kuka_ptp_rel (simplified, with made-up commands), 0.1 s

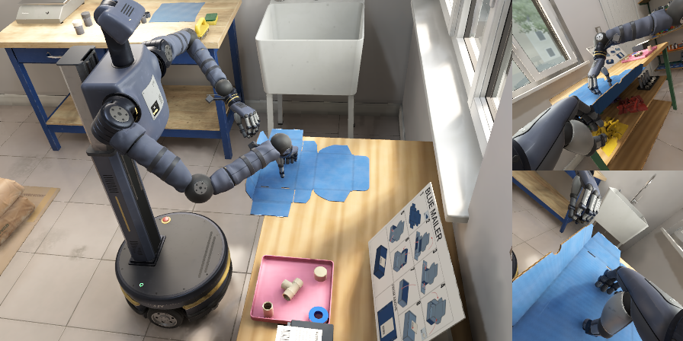R joints 49 13 -50 72 71 -75 -50, 556 7 797, 1 0 -100, 3 100 0, 61, tips 15 8 124, 21 85 125, 4 83 125, -12 85 122, -26 83 111. L joints 6 76 -47 128 23 -11 48, 390 184 816, 17 -41 -89, -79 49 -38, 12, tips 15 -33 124, 21 -60 126, 4 -60 126, -12 -61 122, -28 -62 109. Torso joints 656. Base. Camera 742 -1330 1961, -16 74 -65, 99 14 -9

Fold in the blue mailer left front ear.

R: PTP_REL {A1 0.12, A2 0.01, A3 0.04, A4 0.08, A5 0.05, A6 -0.15, A7 0.12}
R: GRIP(58.7)
L: PTP_REL {A1 -2.62, A2 -0.71, A3 3.36, A4 0.18, A5 4.65, A6 -0.79, A7 -5.01}
L: GRIP(11.6)
SET_torso({t1 -1.7})
